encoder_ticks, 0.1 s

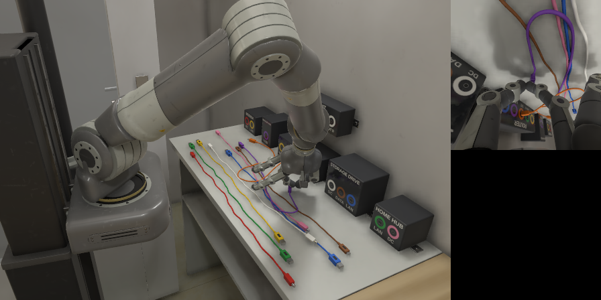R joints 42 50 56 118 -48 28 -130, 567 147 39, 15 40 -90, -93 36 1, 0, tips 0 -11 177, 30 121 160, 0 9 178, -30 125 157. Torso joints 702. Camera 123 -699 648, 22 85 -47, 97 -25 0
2520,2614,2687,3393,1500,2367,573,0,0,-11,177,30,121,160,0,9,178,-30,125,157,702

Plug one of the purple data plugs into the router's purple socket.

2516,2613,2683,3395,1498,2362,579,0,0,-4,173,30,115,165,0,1,174,-30,116,164,702
